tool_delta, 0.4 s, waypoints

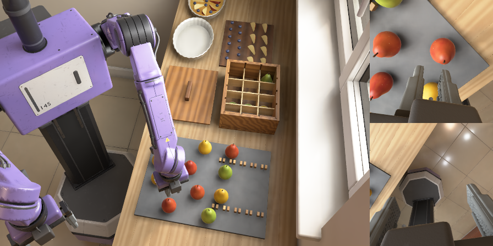R -302 806 244, 0 100 0, -80 0 -60, 94. L -49 1081 471, 0 100 1, -93 1 -37, 23. Base. Camera 1205, -1 83 56, 100 1 0

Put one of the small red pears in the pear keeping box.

R500499500 L512519533499501504500 B500500500
